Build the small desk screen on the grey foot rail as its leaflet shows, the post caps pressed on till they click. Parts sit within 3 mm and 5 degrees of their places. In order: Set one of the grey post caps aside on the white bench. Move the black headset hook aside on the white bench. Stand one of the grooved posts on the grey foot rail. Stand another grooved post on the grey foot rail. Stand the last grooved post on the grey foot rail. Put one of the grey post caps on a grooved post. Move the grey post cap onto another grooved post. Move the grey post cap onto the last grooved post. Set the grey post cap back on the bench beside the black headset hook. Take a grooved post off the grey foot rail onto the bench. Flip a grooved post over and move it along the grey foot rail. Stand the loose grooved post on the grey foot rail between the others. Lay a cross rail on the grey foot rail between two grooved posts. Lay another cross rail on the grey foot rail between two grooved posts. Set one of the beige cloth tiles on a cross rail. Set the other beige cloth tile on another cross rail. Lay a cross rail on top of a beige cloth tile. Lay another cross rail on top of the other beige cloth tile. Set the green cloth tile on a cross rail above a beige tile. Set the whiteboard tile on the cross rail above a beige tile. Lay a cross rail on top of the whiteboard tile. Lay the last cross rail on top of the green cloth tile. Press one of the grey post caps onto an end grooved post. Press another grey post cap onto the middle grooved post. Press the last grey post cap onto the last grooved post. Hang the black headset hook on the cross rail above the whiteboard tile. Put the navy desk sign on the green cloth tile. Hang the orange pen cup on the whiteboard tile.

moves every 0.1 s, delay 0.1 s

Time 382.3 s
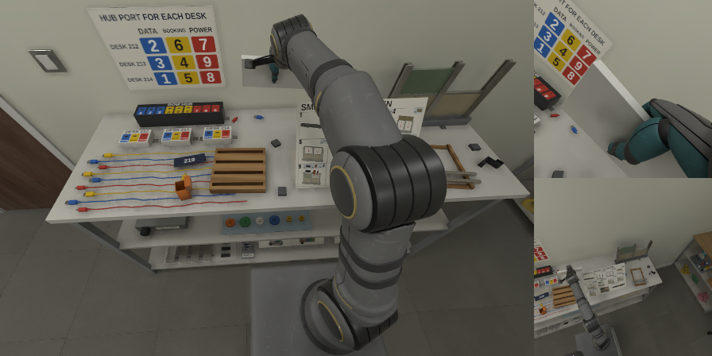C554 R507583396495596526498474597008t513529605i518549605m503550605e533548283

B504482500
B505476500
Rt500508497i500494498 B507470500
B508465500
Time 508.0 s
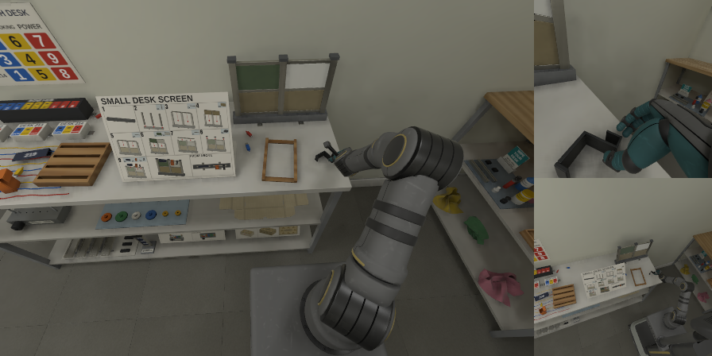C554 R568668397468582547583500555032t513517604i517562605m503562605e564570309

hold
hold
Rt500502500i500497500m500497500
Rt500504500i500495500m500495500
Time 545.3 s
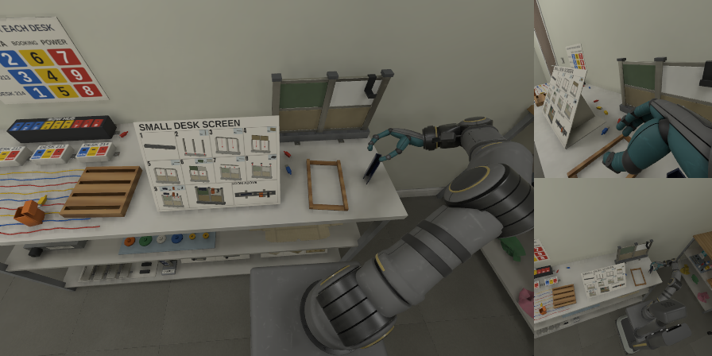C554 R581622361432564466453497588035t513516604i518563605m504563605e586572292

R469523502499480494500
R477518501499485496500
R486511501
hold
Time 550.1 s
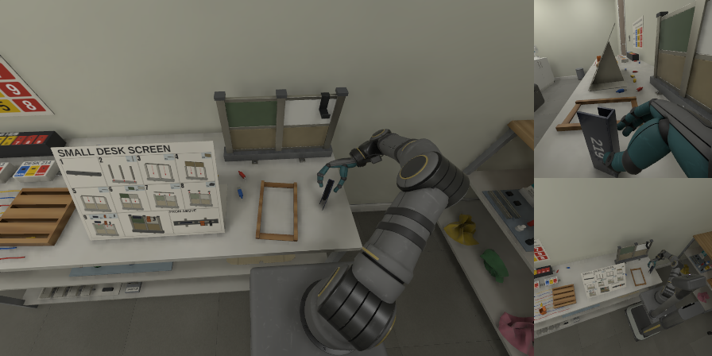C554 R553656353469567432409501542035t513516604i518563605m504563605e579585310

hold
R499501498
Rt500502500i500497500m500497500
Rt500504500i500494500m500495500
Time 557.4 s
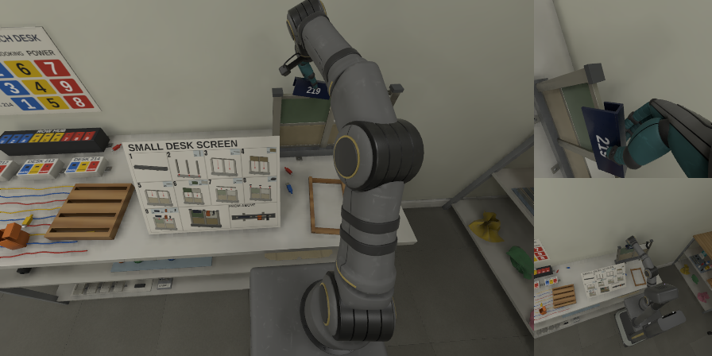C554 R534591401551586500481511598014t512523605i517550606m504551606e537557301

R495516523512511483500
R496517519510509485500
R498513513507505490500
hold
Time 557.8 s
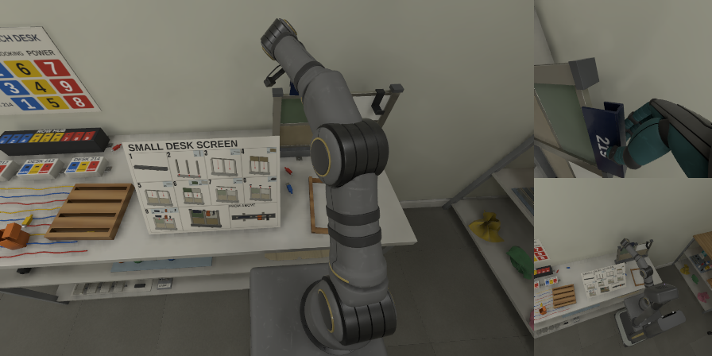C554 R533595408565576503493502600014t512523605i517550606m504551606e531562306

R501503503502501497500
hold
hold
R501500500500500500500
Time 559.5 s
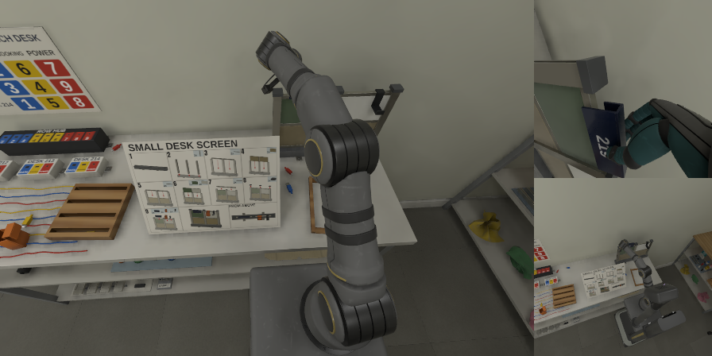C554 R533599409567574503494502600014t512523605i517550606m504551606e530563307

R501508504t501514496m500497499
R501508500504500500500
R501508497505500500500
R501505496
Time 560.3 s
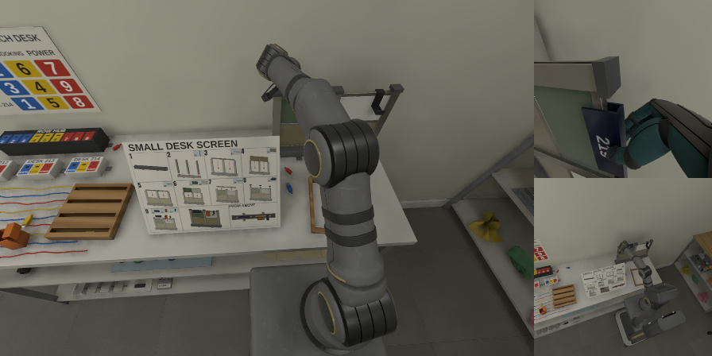C554 R533603409566574506494497600014t512523605i517550606m503551606e530562306

hold
R501504500501500500500
R501508500
R501511501
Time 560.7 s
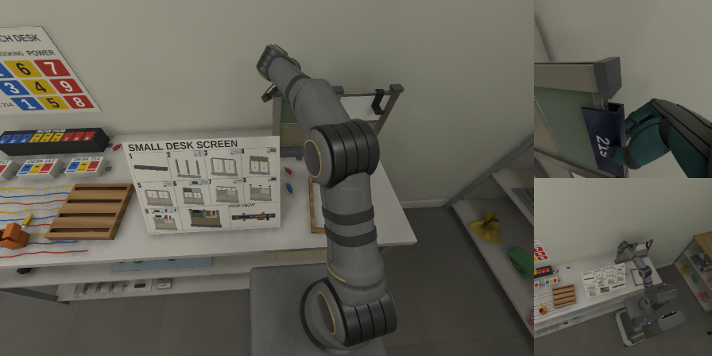C554 R533604409566575507494496600014t512523605i517550606m503551606e530562306

R501510501
hold
R501504500
hold
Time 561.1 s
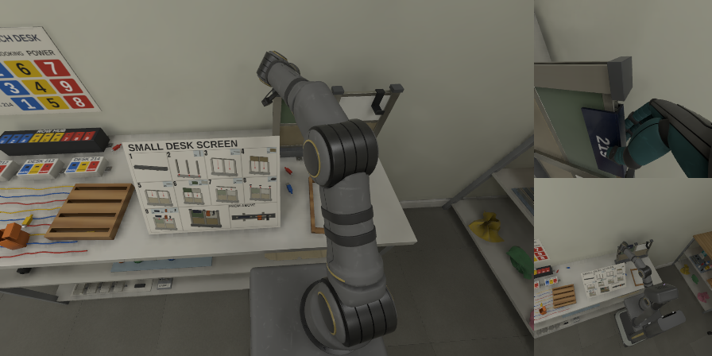C554 R533607410566574507494496600014t512523605i517550606m503551606e529562306

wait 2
Rt501511497i500491497
Rt500504499i500497499m500499499
Rt500499500i500501500m500501500
Rt500499500m500502500
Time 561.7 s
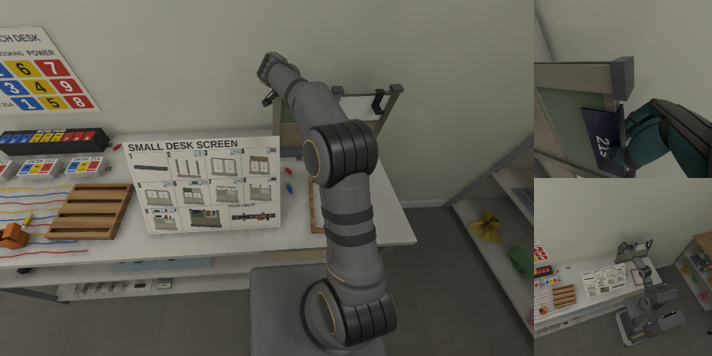C554 R533607410566575507494496600017t512522605i517551606m503552606e529562306

Rt500498500i500502500m500502500
Rt500498500i500502500m500503500
Rt500495500i500507500m500507500
Rt501494500i500510500m500508500
Rt501497500i500508500
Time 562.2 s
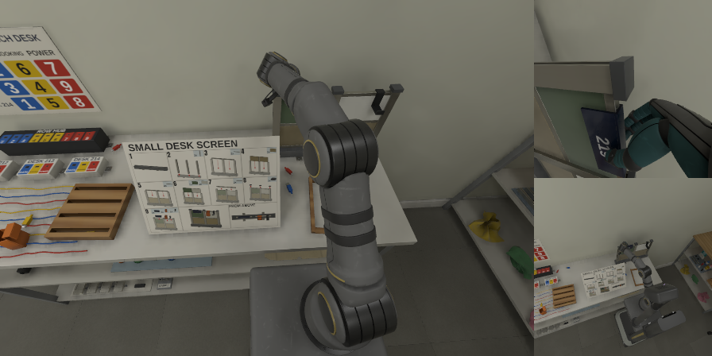C554 R533607410566575507494496600027t512518605i517557606m503558606e529562306

Rt501500500i501504499
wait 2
R500499500
R494492499
R486484498t500499500i500501500
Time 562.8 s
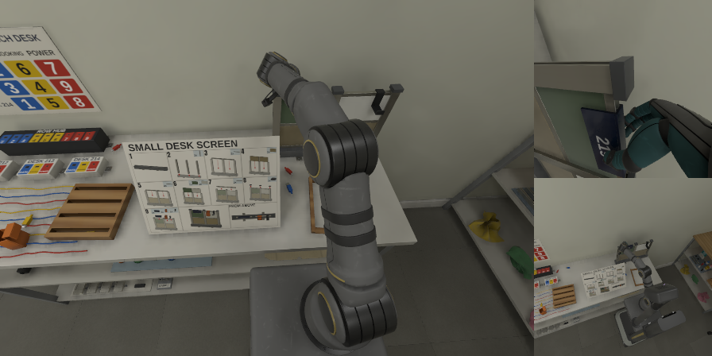C554 R533607410566575507494496600031t513518605i518561605m503562606e529562306

R480476497501500500500
R477472494501501501500
R477470487502505502500
R477469478504510504500
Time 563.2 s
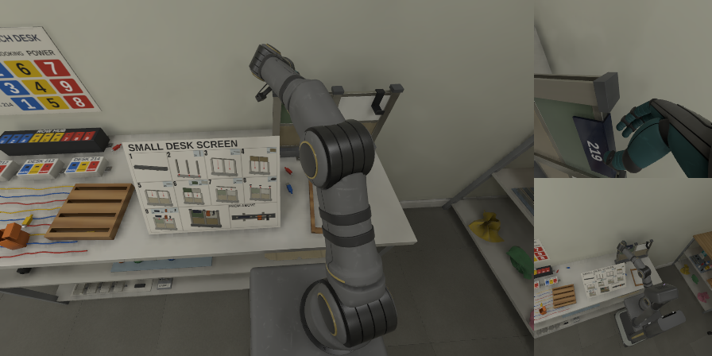C554 R528601409566575508494495600032t512517605i518562605m503562606e528562305

R477470471505515507500
R476474466506518508500
R477481465507519509500
R479489467507519509500
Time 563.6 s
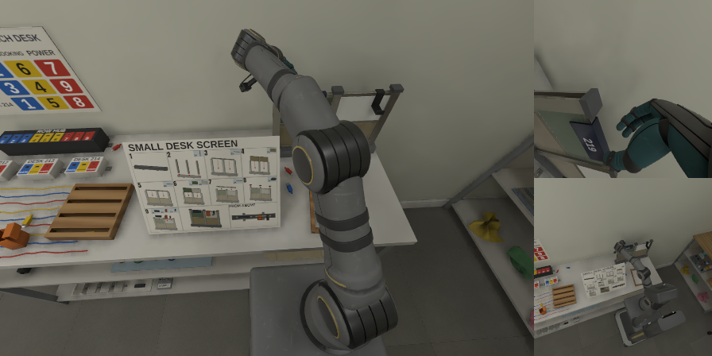C554 R520591400561579502509490599032t512517605i518562605m503562606e524560301

R482496472506517508500
R486500477505514507500
R491502485503510505500
hold
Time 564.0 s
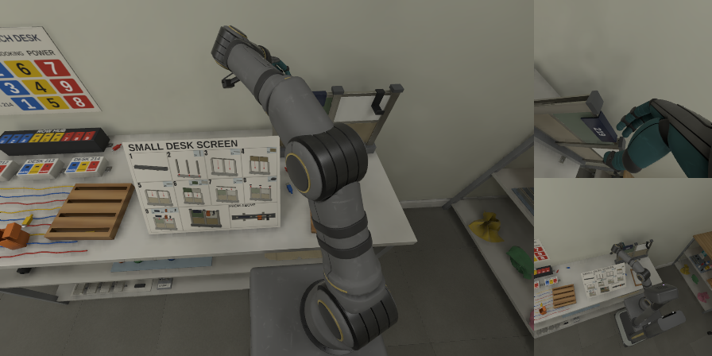C554 R514590391554584497527485595032t512517605i518562605m503562606e522558298

hold
hold
hold
hold
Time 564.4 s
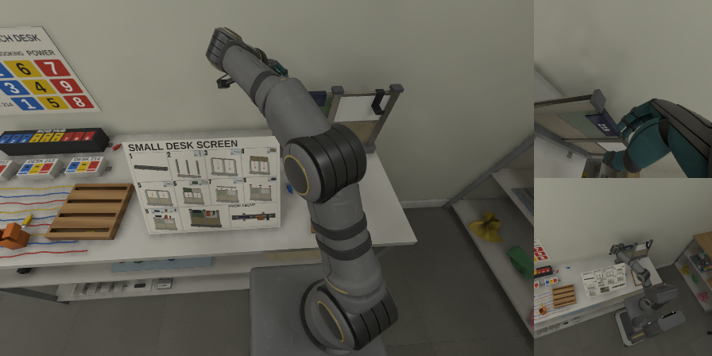C554 R513590389553585496531485594032t512517605i518562605m503562606e522558298

B499503500
B498509500
R500499500 B497517500
B495524500
B493530500
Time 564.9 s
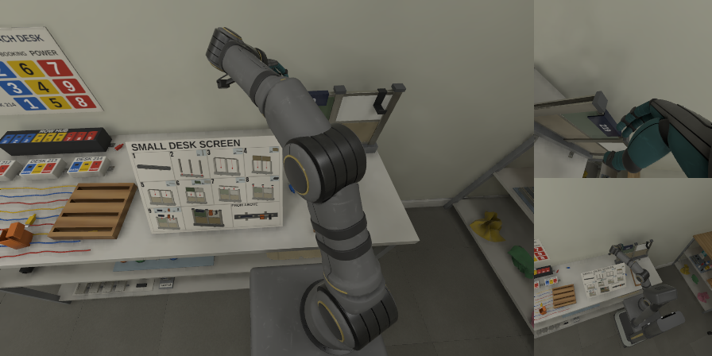C554 R513590389553585496531485594032t512517605i518562605m503562606e521558298

B492536500
B491542500
B490548501
B489553501
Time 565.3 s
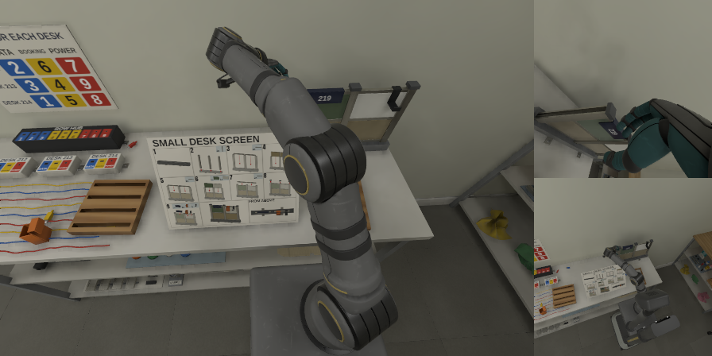C554 R513590389553585496531485594032t512517605i518562605m503562606e521558298

B488558500
B487562500
B486566501
B485569501
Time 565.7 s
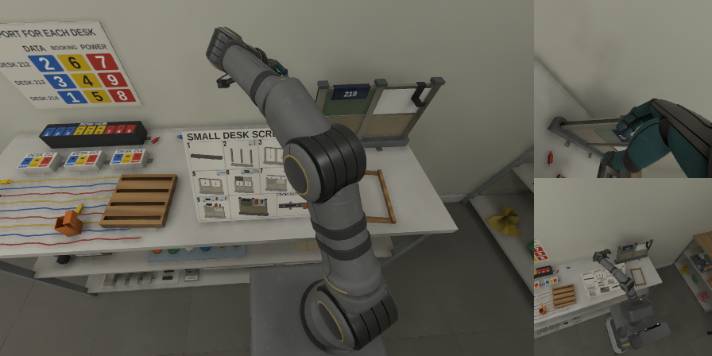C554 R513590389553585496531485594032t512517605i518562605m503562606e518558297

B484571500
B484573500
B484575501
B484575501
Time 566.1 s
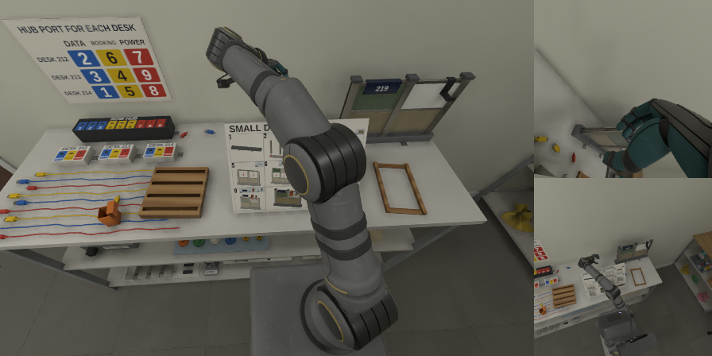C554 R513590389553585496531485594032t512517605i518562605m503562606e522558298

B484575500
B484574500
B484573500
B485571501
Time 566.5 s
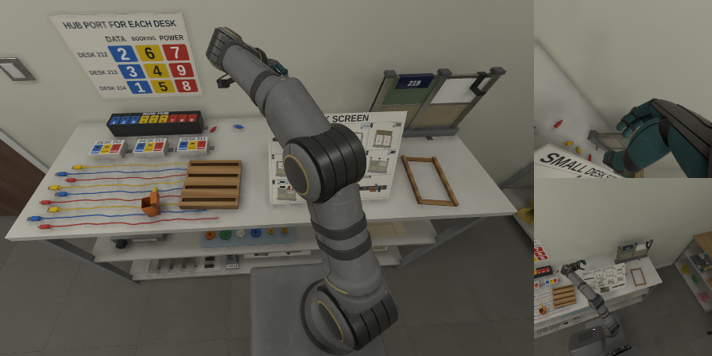C554 R513590389553585496531485594032t512517605i518562605m503562606e518558297

B486568501
B486565501
B487561500
B488557500
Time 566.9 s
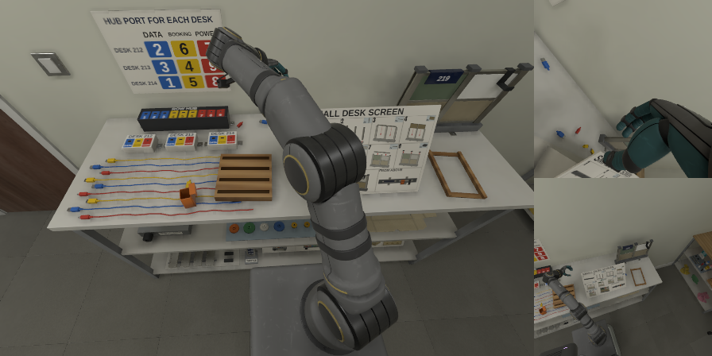C554 R513590389553585496531485594032t512517605i518562605m503562606e522558298

B489552500
B490546500
B491540500
B492534501
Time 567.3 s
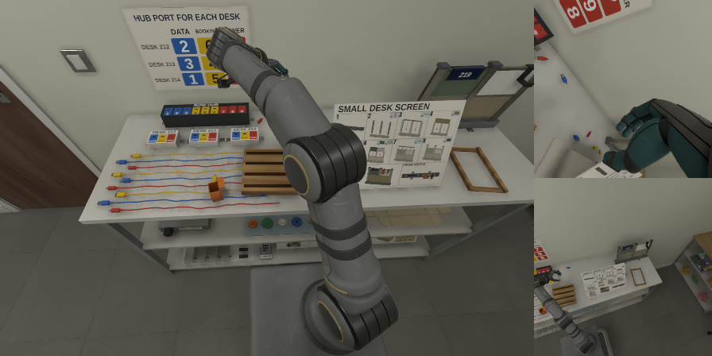C554 R513590390553585496531485594032t512517605i518562605m503562606e521558298

B494528501
B496522500
B497515500
B498508500
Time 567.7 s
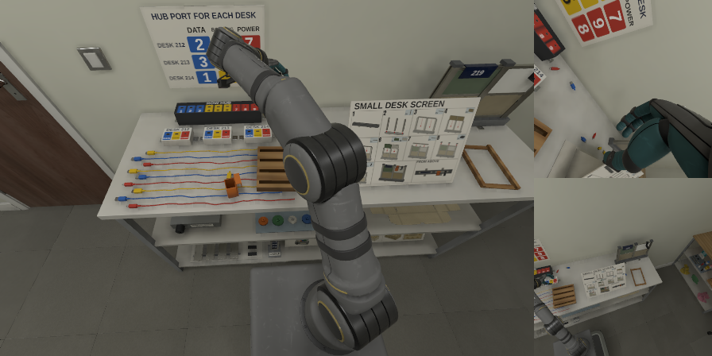C554 R513590390553585496531485594032t512517605i518562605m503562606e522558298

hold
hold
hold
hold
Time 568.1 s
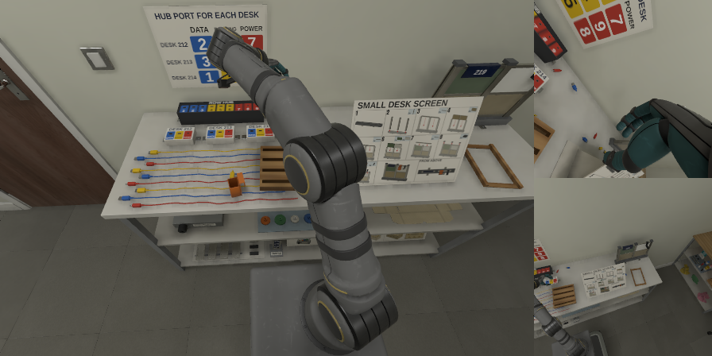C554 R513590389553585496531485594032t512517605i518562605m503562606e522558298

R499503496501504502500
R497507492503509504500
R492514485504514507500
R487520480505517509500
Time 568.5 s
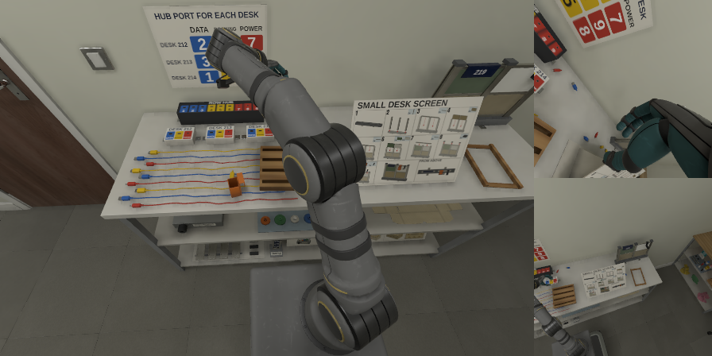C554 R512591388551586495536484592032t512517605i518562605m503562606e521558298

R483526476506519511500
R481531475507520511500
R481535475507521511500
R480539475507521511500
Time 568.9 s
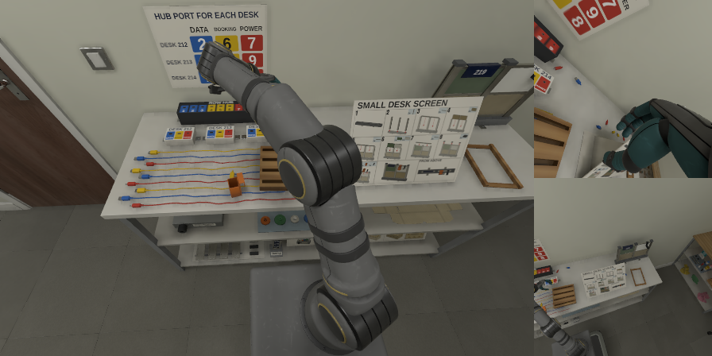C554 R506600381540591492555483582032t512517605i518562605m503562606e519558296

R480542476507521512500
R479545477507521512500
R478547478506521512500
R476548479506521512500
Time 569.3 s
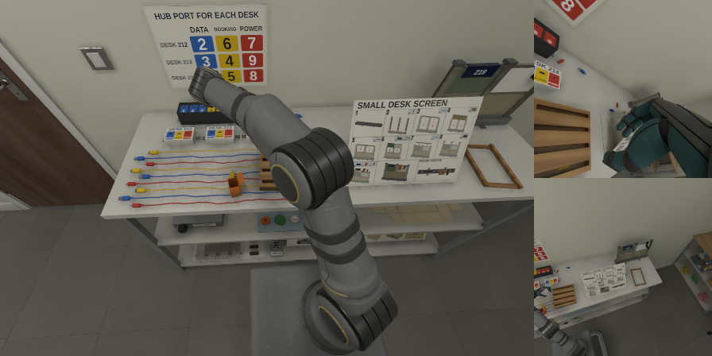C554 R500611374528596492571485568032t512517605i518562605m503562606e517559296

R475549480506520511500
R474549480507520511500
R472548481507520511500
R471546482507520511500
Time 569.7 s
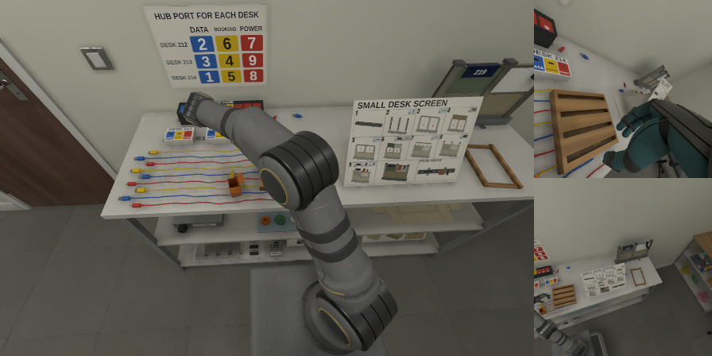C554 R491628367513599494587491548032t512517605i518562605m503562606e512563298

R472540484506518510500
R477533487505515509500
R484521492503510506500
R492511496
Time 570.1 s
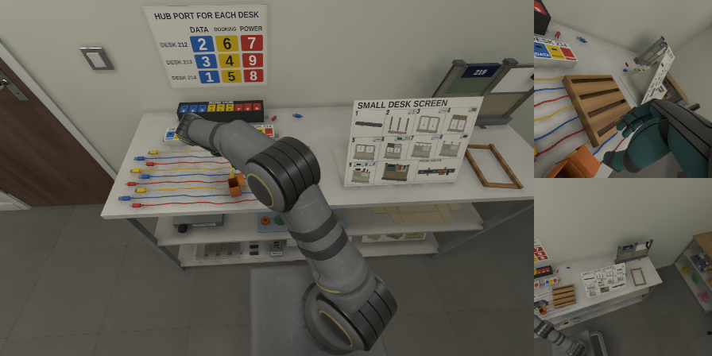C554 R482641362502600500595498530032t512517605i518562605m503562606e508567299

hold
hold
hold
hold
R501510501500499500500
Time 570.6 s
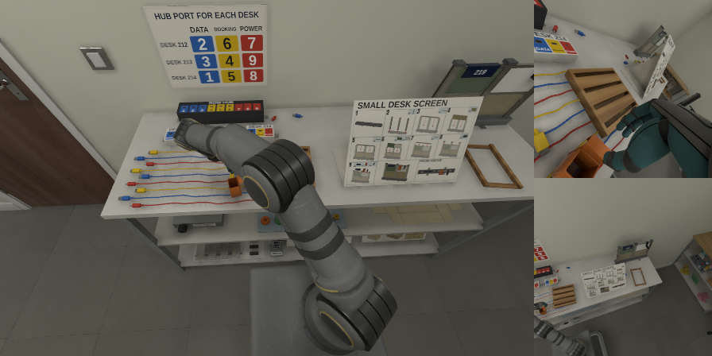C554 R481643362500600500596500527032t512517605i518562605m503562606e507567299

R501520502499498501500
R501528502
R501529501
R501525501
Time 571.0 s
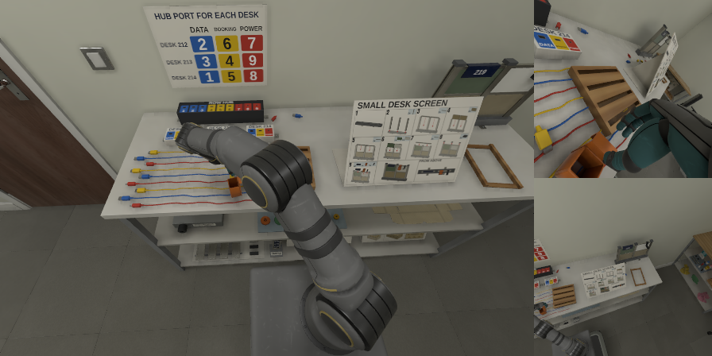C554 R480648362500600500596500529032t512517605i518562605m503562606e506570301

R501520500
R501513500
hold
hold
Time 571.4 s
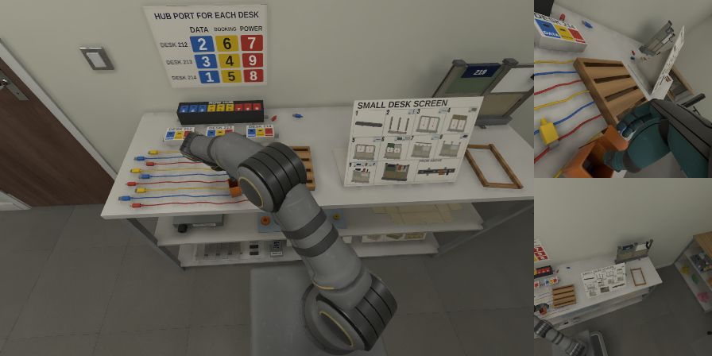C554 R481655362500600499596501529032t512517605i518562605m503562606e505572302

Rt500503500i500498500m500496500
Rt500506500i500495500m500494499
hold
Rt500505500i500495500m500494500
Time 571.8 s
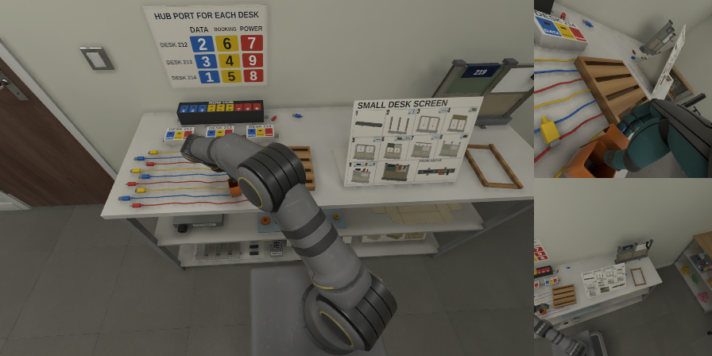C554 R480655362499600499596501529026t513520605i518559605m503558605e505572302

Rt500505500i500495500m500495500
Rt500504500i500495500m500495500
Rt500504500i500495500
Rt500499500i500495500m500500499
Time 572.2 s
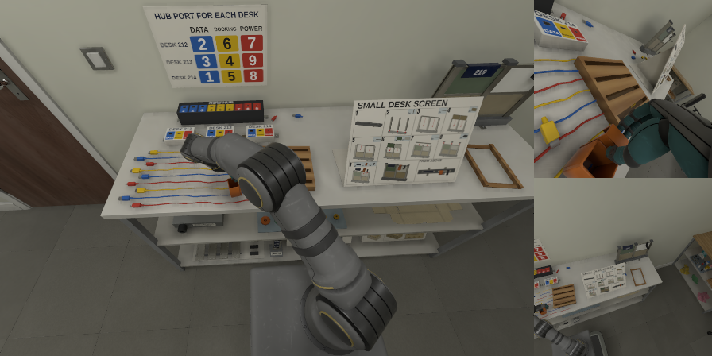C554 R480655362499600499596501529017t513524605i518554605m503553606e505572302

Rt500504498i500499499m500499499
Rt501509498i500497499m500497499
Rt501512497i499497498
Rt501510498
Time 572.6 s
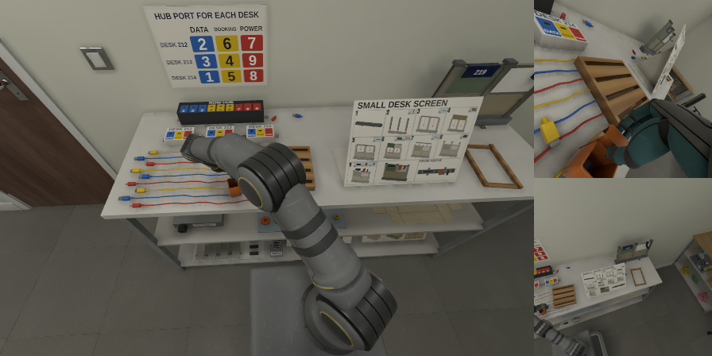C554 R480655362499600499596501529016t513525604i518553605m503553605e505572302

Rt500508498i499495499m500496499
Ri500495499
hold
hold
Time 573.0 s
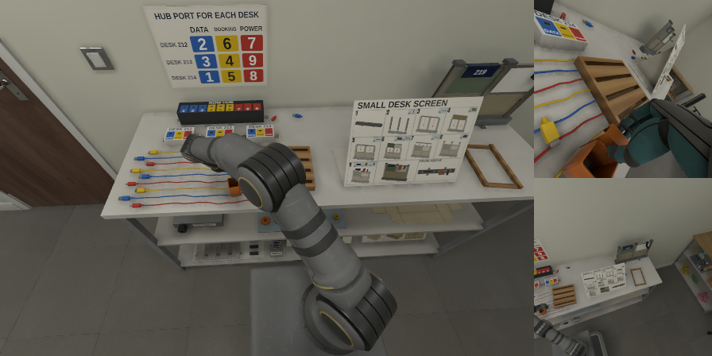C554 R480655362499600499596501529015t513525605i518553605m503553606e505572302

R501487500
R501475501
R503462502500498500500
R506456504500494500500
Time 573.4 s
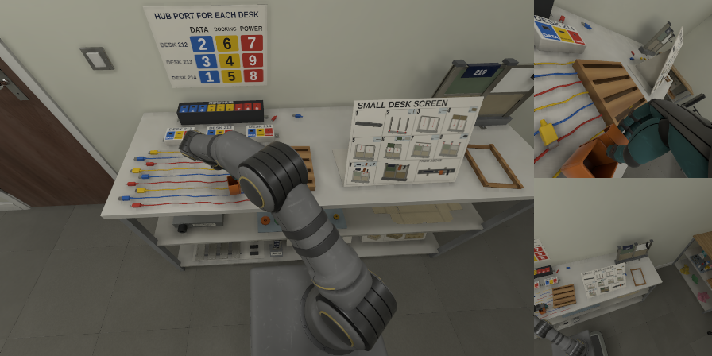C554 R481650362499600499596501529015t513525605i518553605m503553606e506570301

R512448507500488500500
R517442510500483500500
R522437513500480500500
R524434514499478500500
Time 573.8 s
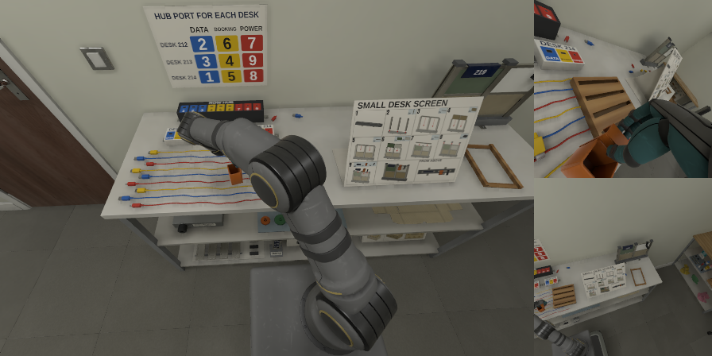C554 R484635364499600499591501541015t513525605i518553605m503553606e510564298

R524434515499477500500
R525434516499477500500
R526435517499477500500
R527435519500478500500
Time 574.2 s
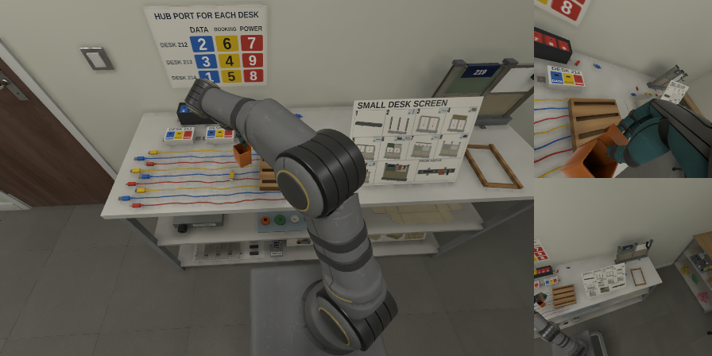C554 R491615369499600498579502561015t513525605i518553605m503553606e519555292

R528436520500478500500
R529437521500478500500
R531439523499477500500
R532441525499477500500
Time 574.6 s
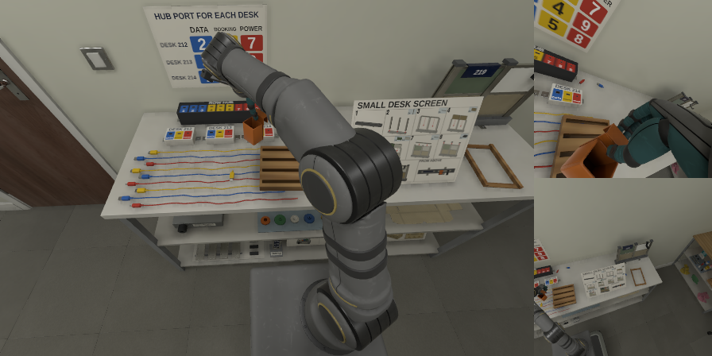C554 R500593376500600497560502580015t513525605i518553605m503553606e527551288

R534446528499476500500
R534453530499477500500
R530465528499479500500
R525476524499482500500t499507498m501495498
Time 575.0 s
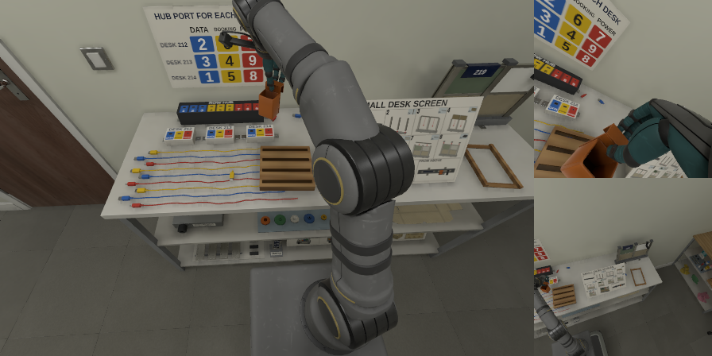C554 R510578385500600496539504592015t513525605i518553605m503553606e530552292

R517487516500488500500
hold
R504497504
hold
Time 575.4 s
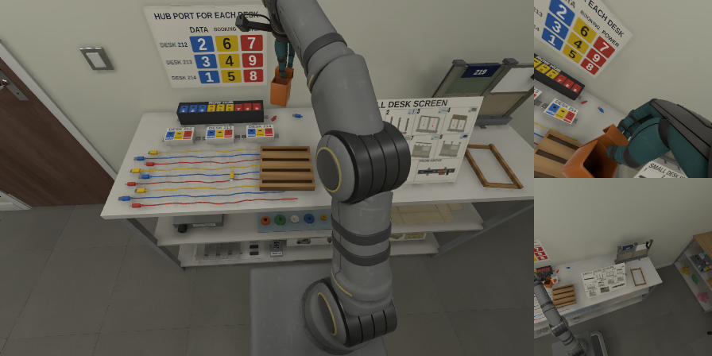C554 R513575389501600496529504596015t512525605i518553605m504552605e532554295

hold
hold
hold
B500498500
B501493500
